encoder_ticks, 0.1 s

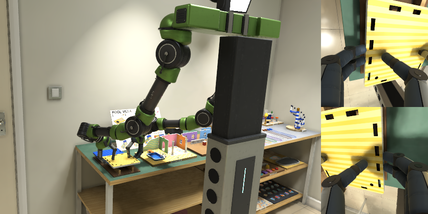R joints -30 20 60 60 -59 97, 516 168 67, 0 33 -94, -1 -94 -33, 26, tips 0 -21 146, 12 22 147, -12 22 147. L joints 28 20 62 53 -109 67, 520 316 71, 0 -33 -94, -1 -94 33, 26, tips 0 21 145, 12 -22 147, -12 -22 147. Torso joints 744. Base. Camera -856 921 680, 81 -56 -19, -56 -83 5
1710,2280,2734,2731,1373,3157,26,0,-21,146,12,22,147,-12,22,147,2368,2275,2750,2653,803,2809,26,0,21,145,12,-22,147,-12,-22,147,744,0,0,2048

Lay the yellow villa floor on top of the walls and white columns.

1762,2243,2832,2717,1298,3182,10,0,-21,146,12,10,143,-12,10,143,2310,2237,2846,2691,814,2899,11,0,22,145,12,-11,143,-12,-11,143,744,0,0,2048
